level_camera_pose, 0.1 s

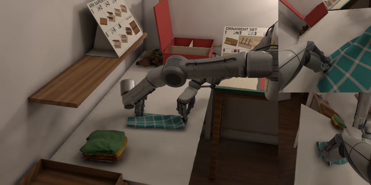R 212 846 1406, -2 100 -2, -79 -3 -61, 0, tips 21 61 127, 27 65 137, 6 49 130, -11 53 131. L -26 870 1494, 1 100 3, -33 3 -94, 1, tips 16 -37 136, 25 -53 135, 7 -55 136, -11 -53 132. Base. Camera 888, -2 45 89, 100 4 0
R553711602498600498421497439000t500500500i500500500m500500500r500500500 L494718624501600503467503406001t500500500i500500500m500500500r500500500 B500500500

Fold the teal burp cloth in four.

Rt501519488i494470487m499499499 L494719623501600503467503406000t506456478i494522489m498515493r500502500
